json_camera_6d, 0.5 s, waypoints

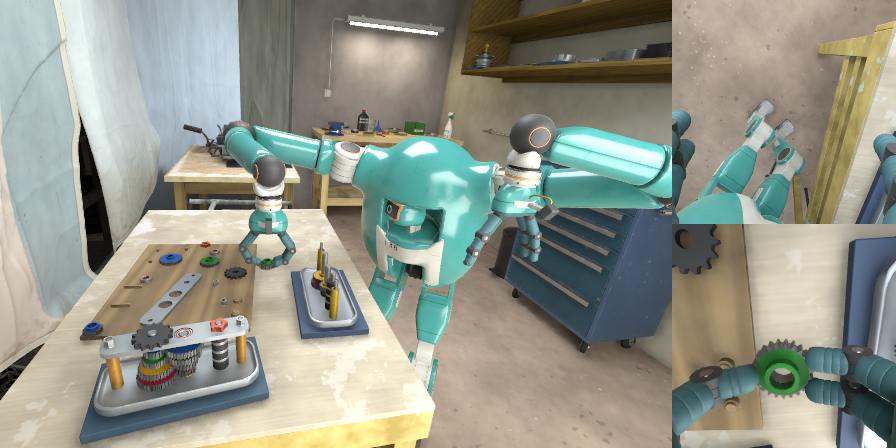R -169 100 869, -8 94 34, 98 1 21, 29, tips 0 -25 130, 12 21 131, -12 21 131. L 329 62 700, -7 93 36, -95 5 -31, 126, tips 0 75 145, 12 -74 147, -12 -74 147. Base. Camera 503, 7 -93 -36
{"right": {"position": [-0.169, 0.100, 0.869], "rotation": [-0.194, -0.354, 0.915, 0.978, 0.008, 0.210], "gripper": 0.029, "thumb": [0.000, -0.025, 0.130], "index": [0.012, 0.021, 0.131], "middle": [-0.012, 0.021, 0.131]}, "left": {"position": [0.329, 0.062, 0.700], "rotation": [0.308, 0.359, -0.881, -0.949, 0.051, -0.311], "gripper": 0.126, "thumb": [0.000, 0.075, 0.145], "index": [0.012, -0.074, 0.147], "middle": [-0.012, -0.074, 0.147]}, "base": [0.000, 0.000, 0.000]}

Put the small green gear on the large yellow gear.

{"right": {"position": [-0.024, 0.060, 0.872], "rotation": [-0.245, -0.352, 0.903, 0.967, -0.018, 0.255], "gripper": 0.014, "thumb": [0.000, -0.014, 0.124], "index": [0.012, 0.013, 0.127], "middle": [-0.012, 0.013, 0.127]}, "left": {"position": [0.329, 0.062, 0.701], "rotation": [0.308, 0.359, -0.881, -0.949, 0.051, -0.311], "gripper": 0.126, "thumb": [0.000, 0.075, 0.145], "index": [0.012, -0.074, 0.147], "middle": [-0.012, -0.074, 0.147]}, "base": [0.000, 0.000, 0.000]}
